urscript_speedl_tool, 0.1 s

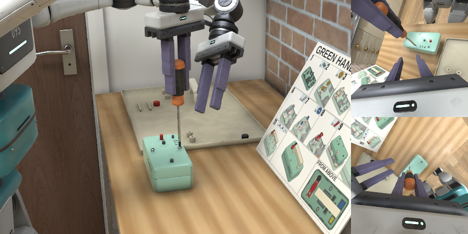R -9 365 1135, 0 100 0, -73 0 -68, 29. L 60 429 1185, -24 75 -61, -58 40 72, 46. Base. Camera 574, -1 36 93, 100 3 0

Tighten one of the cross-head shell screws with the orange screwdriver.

speedl(in_tool([0.000, 0.000, 0.000, 0.01, -0.01, 2.13]), a=5) # right
rq_move(253) # right
speedl(in_tool([0.000, 0.000, 0.000, 0.00, 0.00, 0.00]), a=5) # left
rq_move(163) # left
set_base([0.000, 0.000, 0.00])
